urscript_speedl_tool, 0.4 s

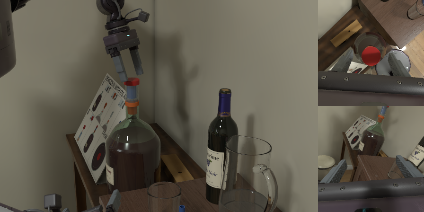R -143 490 793, 10 7 99, 91 -41 -7, 110. L -78 305 1189, 27 95 -14, -45 0 -90, 78. Base. Camera 697, 0 32 95, 100 0 0

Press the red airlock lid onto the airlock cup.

speedl(in_tool([0.000, 0.000, -0.001, 0.00, 0.00, 0.00]), a=5) # right
rq_move(0) # right
speedl(in_tool([-0.028, -0.109, -0.103, 0.00, 0.09, 0.00]), a=5) # left
rq_move(69) # left
set_base([0.000, 0.000, 0.000])
